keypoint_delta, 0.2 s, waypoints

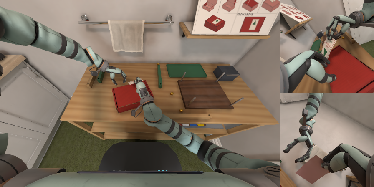R -23 380 344, -30 41 86, -13 -91 39, 0, tips 13 32 104, 18 40 105, 4 42 105. L -123 422 378, 13 97 -23, -93 4 -36, 34, tips 12 -16 105, 18 -63 105, 3 -63 106. Base. Head 0 50. Camera 584, 0 82 58, 100 0 0

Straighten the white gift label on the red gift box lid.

R496500499500499501500499501t501507497i498494497m500497499 L496500499500501501500501501t500500500i500500500m500500500 B500500500
